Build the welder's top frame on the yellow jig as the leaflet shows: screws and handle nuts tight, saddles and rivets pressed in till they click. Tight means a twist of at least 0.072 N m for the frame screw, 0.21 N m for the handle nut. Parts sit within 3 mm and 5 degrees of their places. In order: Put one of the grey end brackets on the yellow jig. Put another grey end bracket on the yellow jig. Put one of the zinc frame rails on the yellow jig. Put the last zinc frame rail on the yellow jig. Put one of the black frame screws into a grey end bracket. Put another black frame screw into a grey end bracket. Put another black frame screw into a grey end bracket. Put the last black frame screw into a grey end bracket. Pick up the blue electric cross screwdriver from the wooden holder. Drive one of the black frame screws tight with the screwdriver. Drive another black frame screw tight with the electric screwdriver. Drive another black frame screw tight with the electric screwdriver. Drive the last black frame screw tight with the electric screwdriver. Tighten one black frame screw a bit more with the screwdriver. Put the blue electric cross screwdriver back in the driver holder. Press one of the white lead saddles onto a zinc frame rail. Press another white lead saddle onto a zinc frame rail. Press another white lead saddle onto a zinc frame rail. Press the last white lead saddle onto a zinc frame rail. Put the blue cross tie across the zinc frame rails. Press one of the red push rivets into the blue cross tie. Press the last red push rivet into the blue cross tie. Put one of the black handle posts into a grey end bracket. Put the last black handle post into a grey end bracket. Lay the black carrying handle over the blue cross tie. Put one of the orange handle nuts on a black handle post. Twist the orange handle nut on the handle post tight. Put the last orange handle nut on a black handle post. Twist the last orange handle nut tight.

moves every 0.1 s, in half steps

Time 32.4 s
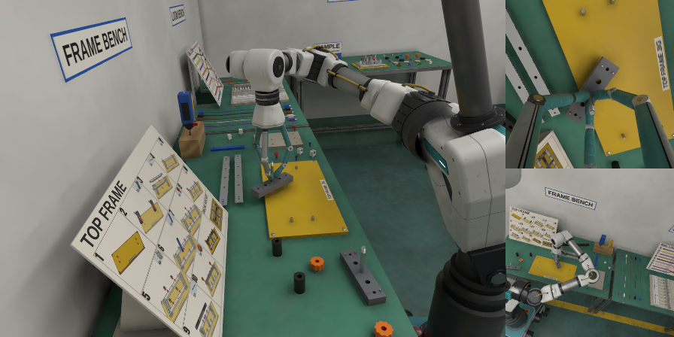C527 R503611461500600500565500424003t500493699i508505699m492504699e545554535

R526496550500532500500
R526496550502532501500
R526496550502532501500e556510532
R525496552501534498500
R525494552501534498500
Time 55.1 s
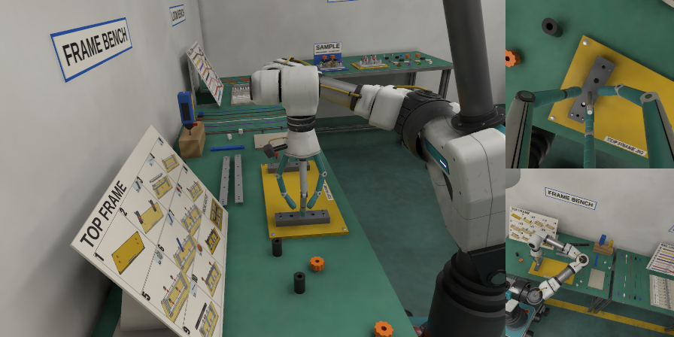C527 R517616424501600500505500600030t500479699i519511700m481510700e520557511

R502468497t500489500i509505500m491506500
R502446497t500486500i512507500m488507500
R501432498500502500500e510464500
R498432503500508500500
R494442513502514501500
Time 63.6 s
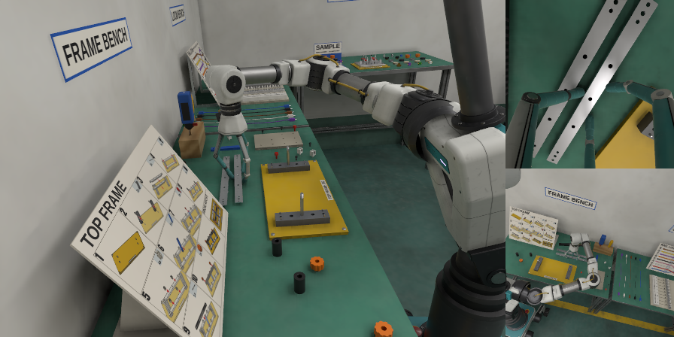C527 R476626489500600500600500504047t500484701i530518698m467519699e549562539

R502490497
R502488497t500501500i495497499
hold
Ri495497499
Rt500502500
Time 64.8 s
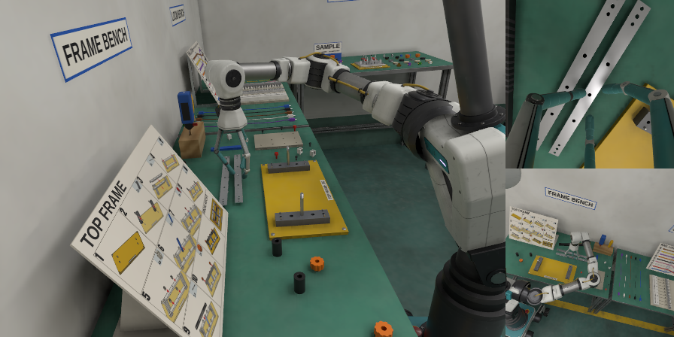C527 R476621489500600500600500504041t500487701i525514697m467519699e549561539

R500470497
R502482497
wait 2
R501496498
hold
Rt500496501i502502501m498502501
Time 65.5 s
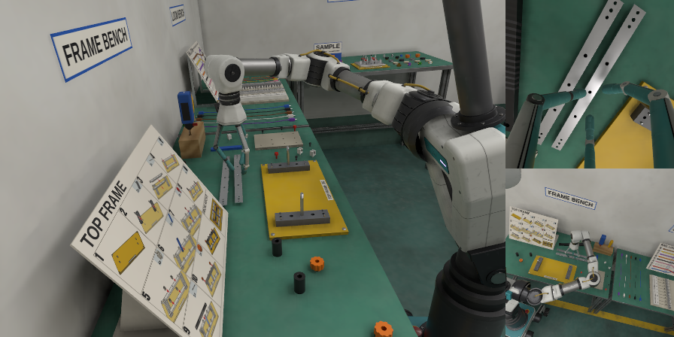C527 R476618489500600500600500504041t500487702i525514697m467519699e548559538

Rt500476504i516510505m486508503
Rt500447504i537522506m468518504
Rt500433498i549528502m458524500
Rt500444493i541523497m465520497
Rm481511496
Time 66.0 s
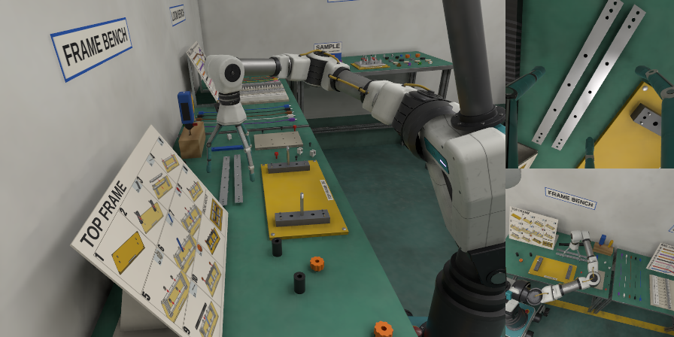C527 R476618489500600500600500504171t500409701i579546701m420546701e548559538

hold
Ri502501499
hold
Rt500505500i496497500m505497500
Rt500511500i491495500m510494500
Rt500511500i490495500m510494500
Rt500511499i491495499m509495499
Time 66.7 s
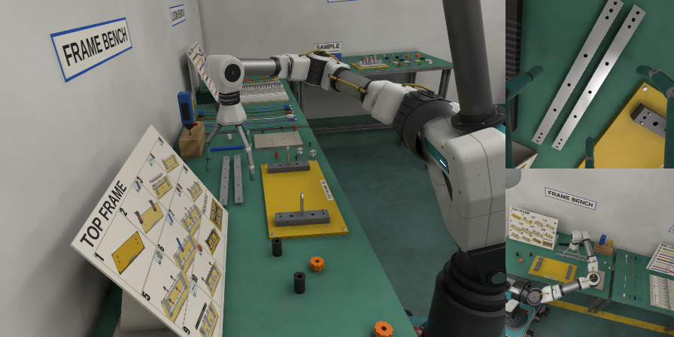C527 R476618489500600500600500504158t500414700i574543700m426543700e548559538

Rt500511500i491495500m509495500
Rt500512500i491494500m510494500
Rt500513500i490494500m510494500
Rt500512500i491494500m510494500
Rt500512500i490495500m510494500
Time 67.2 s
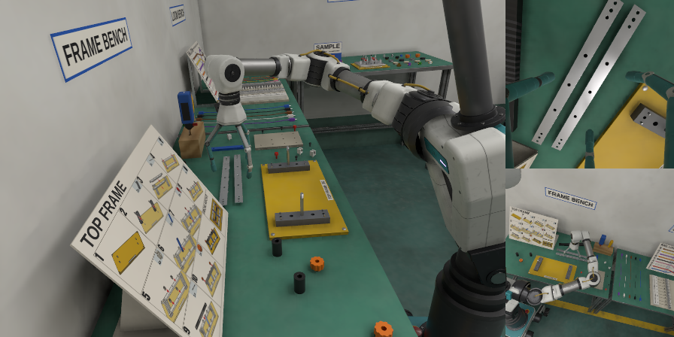C527 R476618489500600500600500504122t500434699i559534700m441534700e548559538

Rt500512500i490494500m510494500
Rt500512500i490495500m510494500
Rt500512500i490494500m510494500
Rt500512500i490494500m510494500
Rt500512490i490494500m510494496
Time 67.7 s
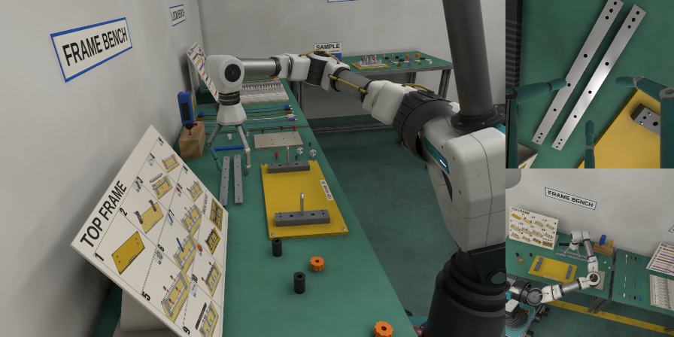C527 R476618489500600500600500504085t500453700i544525700m457524700e548559538

Rt500512479i490494490m511494486
Rt500512471i490494480m510494477
Rt500511479i490494470m510495473
Rt500504489i491495478m507496482
Rt500503497i497499488m502499491
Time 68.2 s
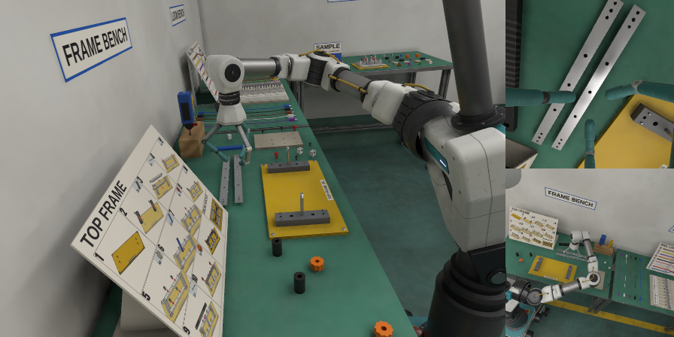C527 R476618489500600500600500504044t500472668i525515670m476514669e548559538

Ri497499497m502499498
Rt500504499i500500499m504498499
Rt500501500i499499500m501499500
Ri499499500
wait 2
Rt500497504i502501504m498502504
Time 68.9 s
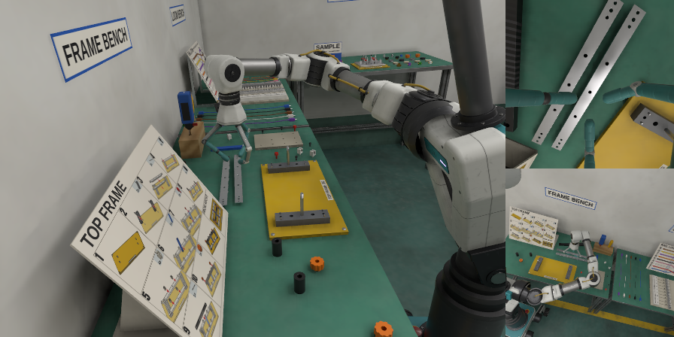C527 R476618489500600500600500504040t500474667i523513667m477513667e548559538

Rt500482517i515508518m486509518
Rt500457529i536521530m464521530
Rt500442525i545526526m455525526
Rt500452512i537521513m463521513
Rt500477503
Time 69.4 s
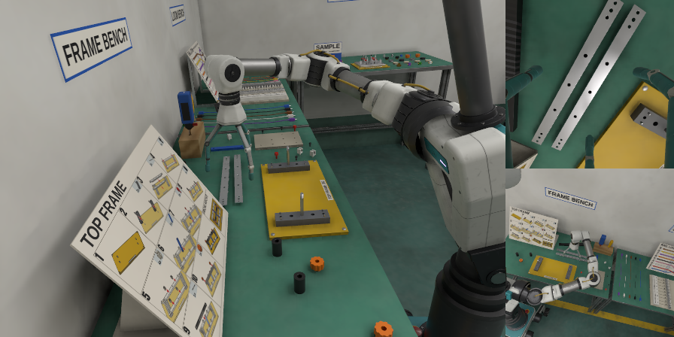C527 R476618489500600500600500504156t500412699i571541700m429541700e548559538

Rt500493500i508505500m492505500
Rt500498500i507504499m493504499
hold
Rt500499500
R500498497t500507500i493496500m507496500
R493498495t500513500i489494500m511494500
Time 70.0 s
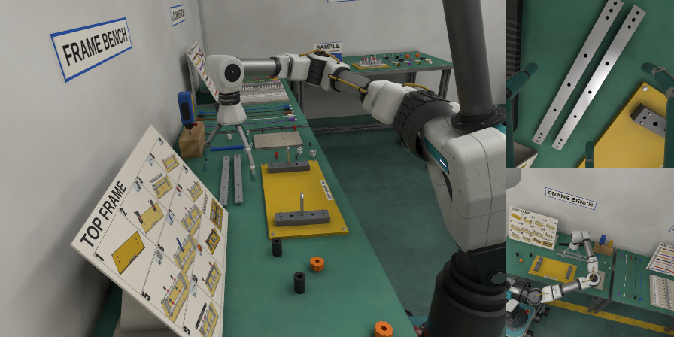C527 R476618489500600500600500504175t500405699i581547699m419547699e548559538

R487500494t500512500i489494500m511494500
R479504492t500512500i490494500m510494500
R474506491t500512500i489494500m511494500
R471506489500502500500t500512500i489494500m511494500
R474506489t500512500i489494500m511494500
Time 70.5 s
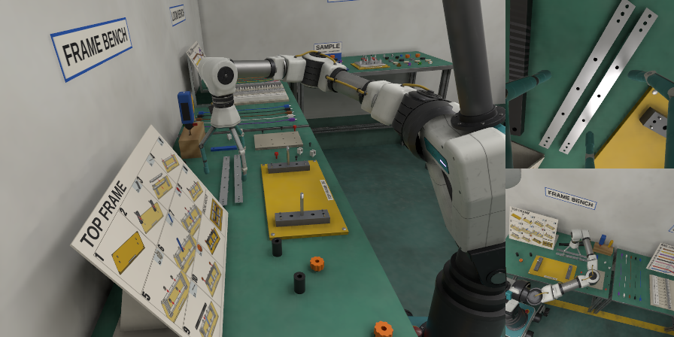C527 R471619487501600500600499504131t500427699i562536699m438536699e544559535

R479504492t500512500i489494500m511494500
R486502495t500512500i489494500m511494500
Rt500512500i489494500m511494500
Rt500512500i489494500m511493500
Rt500512500i490494500m510493500
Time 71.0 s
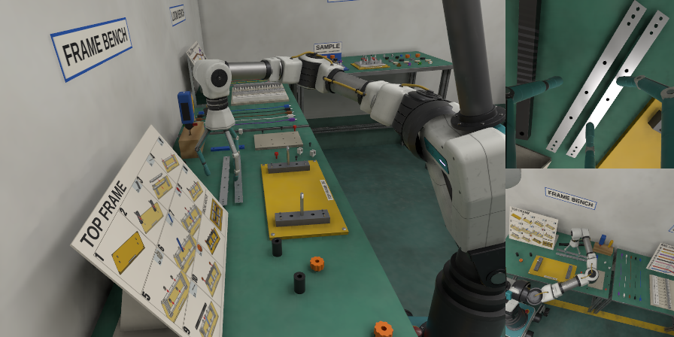C527 R468620487501600500600499503096t500445699i547527699m453527699e542559534

R502496497t500512500i490494500m510494500
Rt500512500i490494500m510494500
Rt500512500i490494500m510494500
Rt500512500i490494500m510494500
Rt500503500i497498500m503498500
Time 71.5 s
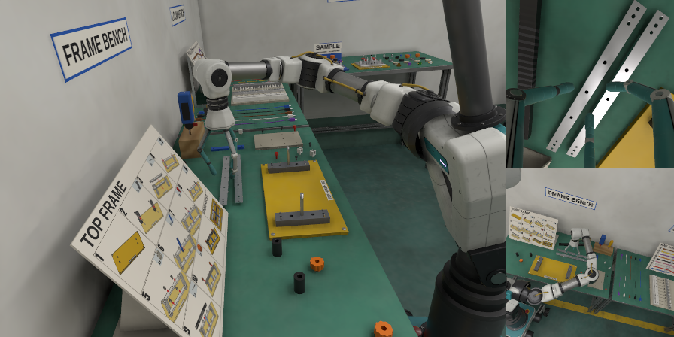C527 R468620487500600500600500503054t500467699i529517699m471517699e542559534

Rt500507498i491495498m509495498
R501496498t500503500i497498500m503499500
Rt500504500i496498500m504498500
Rt500499501i501500501m499501501
hold
R502498497t500499500
R502504497
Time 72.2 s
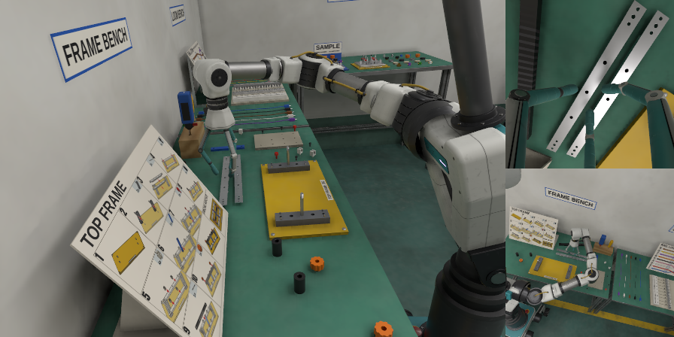C527 R468620487500600500600500503043t500471699i524514699m476514699e542559534

R502512497
R501516498
R501518498
R503518500
R503516500
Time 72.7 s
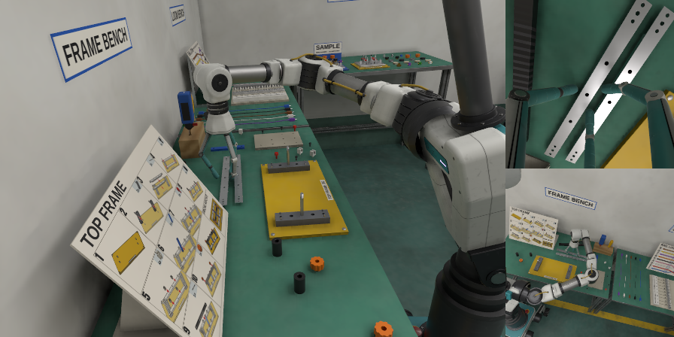C527 R468624486500600500600499503043t500471699i524514699m476514699e542561534

R503510500
hold
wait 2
Rt500502500i498499500m502499500
Rt500508500i493496500m507496500
Rt500511500i490495500m510494500
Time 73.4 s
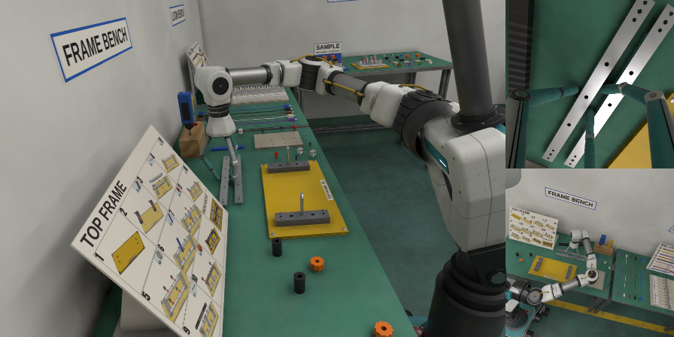C527 R468626487500600500600500503038t500474699i522512699m478513699e542561534

Rt500501500i498499500m502499500
Rt500504499i494496498m506496498
Rt500507497i492494496m508494496
hold
Rt500509498i493494498m506495498
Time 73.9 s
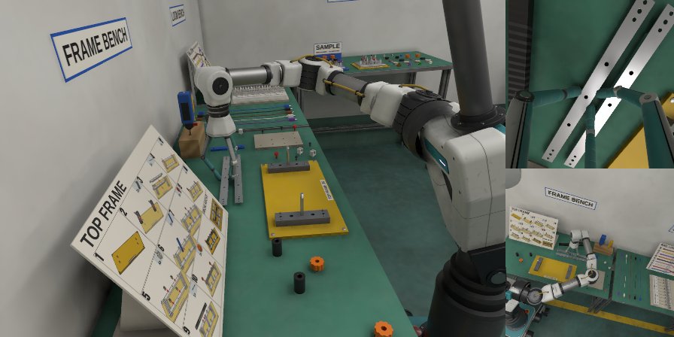C527 R468626487501600500600499503023t500479699i513510697m487509697e542561534

Ri496495499m504495499
Ri497494499
Rt500508498i498494499m503494499
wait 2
R502494497i498493499m502493499
R502490497
R501488496
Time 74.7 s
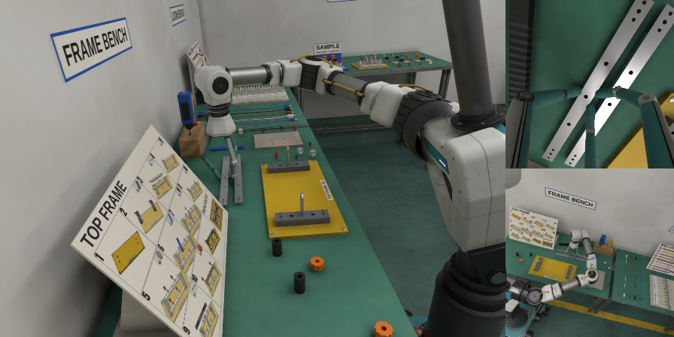C527 R468625487501600500600499503022t500478699i513509698m487509698e542561534

R500486497
hold
hold
R504494498i499493498m501493498
hold
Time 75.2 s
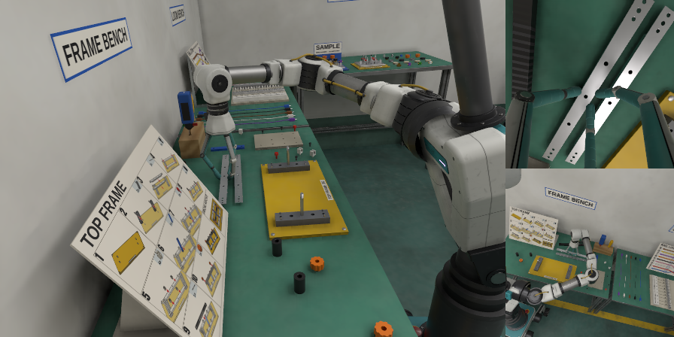C527 R468624486501600500600499503023t500478699i513509698m487509698e542561534

hold
R501500498i494496498m506496498
R501502498
R501504498
R502504497i497494498m503494498
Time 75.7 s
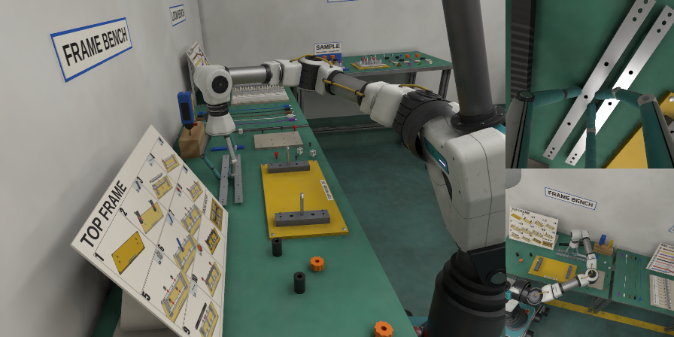C527 R468625486501600500600499503021t500478699i511509698m489509698e542561534

R504506498
R504506498
R503504500
R501506498
Ri499494499m501494499
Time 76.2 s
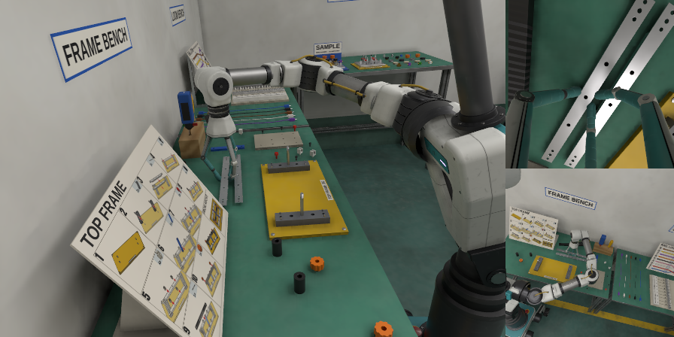C527 R468626486500600500600500503020t500479699i511509697m489509697e542562534

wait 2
Rt500504499i499497499m500497499
Rt500499500i499500500m501500500
Ri501500500m499500500
Rt500498500i502501500m498501500
Rt500497500i503501500m497501500
Rt500496500i503501500m497501500
R503502500t500492501i508503501m492503501
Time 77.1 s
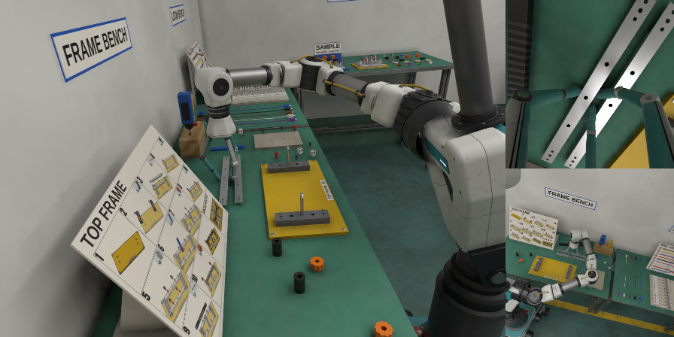C527 R468626486500600500600500503025t500477698i513511697m487511697e542562534

Rt500491502i509503502m491503502
Rt500490502i508502502m491503502
Rt500491502i507502502m492502502
Ri507502502m493502502
Ri507502502m493502502
Rt500495501i507502501
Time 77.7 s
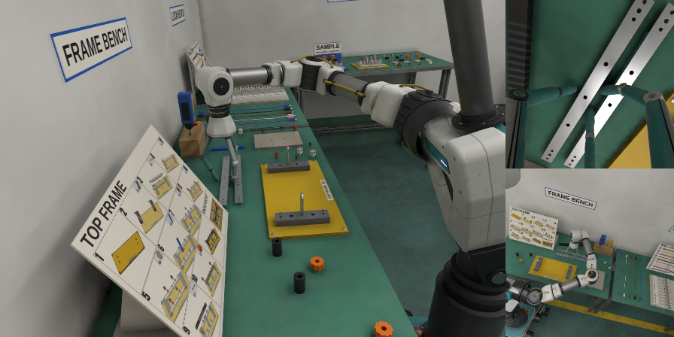C527 R468626486500600500600500503042t500469700i522513699m478513699e542562535

Rt500499500i502500500m498500500
Rt500505499i495497499m504497499
Rt500510498i489494497m510494497
hold
Rt500506499
R502500497t500497502i509505503m490505503
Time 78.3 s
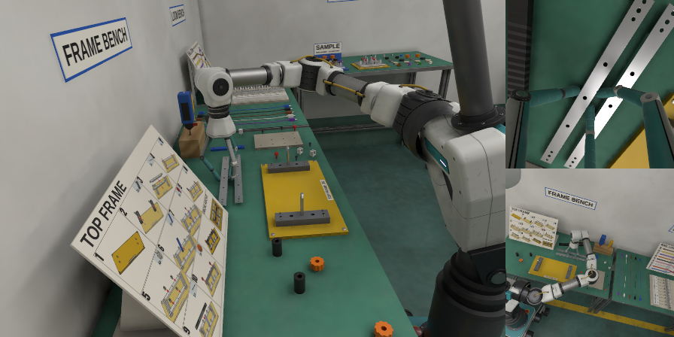C527 R468626487500600500600500503025t500476698i514509697m486509697e542562535

R502498497t500496502i512506503m488506503
R502496497t500495502i512506503m488506503
hold
Rt500496501m495503501
Rm496502501
hold
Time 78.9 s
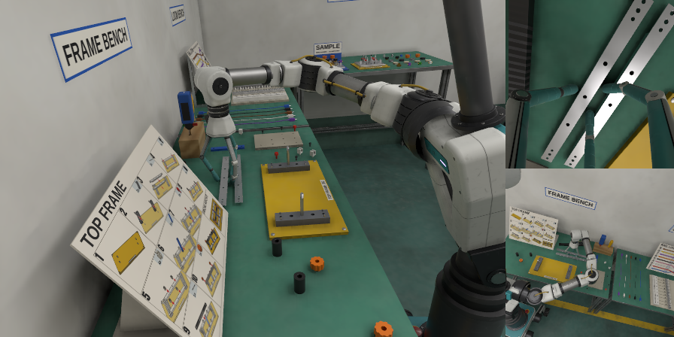C527 R468626487500600500600500503046t500471700i525515700m474515700e542562534

Rt500499500i502500500
Rt500507500i495497500m504497500
Rt500512500i489494500m510494500
Rt500507500m511494500
Rt500501499i495497499m505497499
Rt500504498m501499499
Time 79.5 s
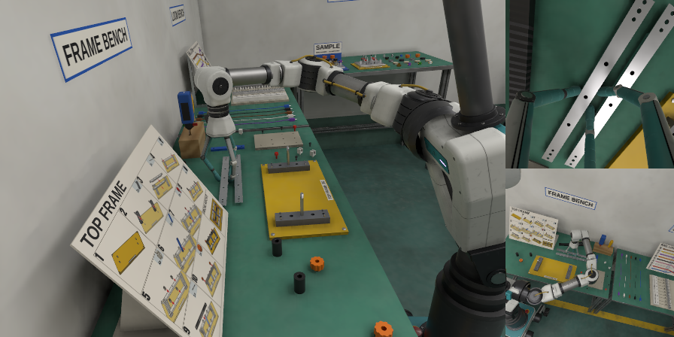C527 R468626486500600500600500503029t500477700i516510700m483510700e542562534

Rt500509498i494496498m505496498
Rt500513497i488493496m511493496
Rm510494497
R504496498i493493497
R504492498i498493499m503494499
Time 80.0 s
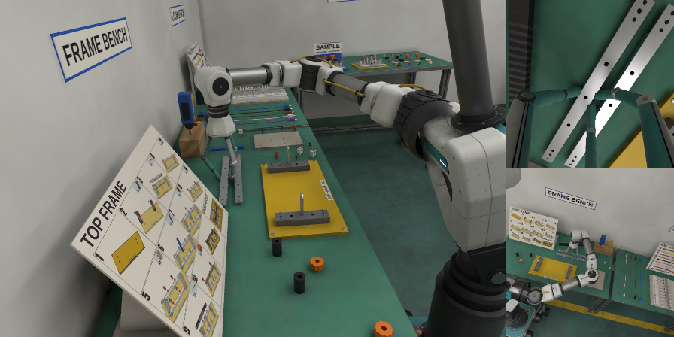C527 R468626486500600500600500503020t500479700i510509698m489509698e542562534

R504486498m502493499
R501482498i499492499
R500480497i495494497m505494497
R501482496
R502484497
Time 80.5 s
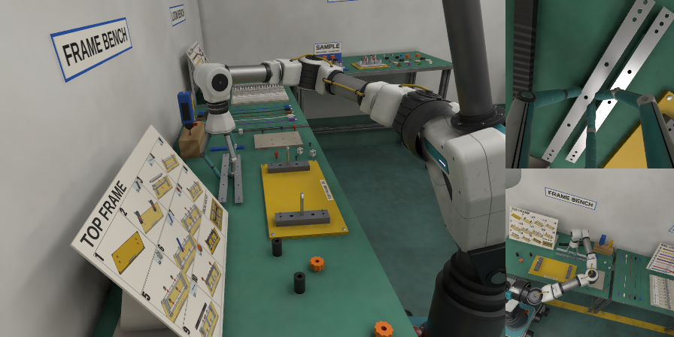C527 R468623486500600500600500503020t500479700i510509698m489509698e542561534

hold
hold
hold
R508490496
R517484493
R530476489e516490509
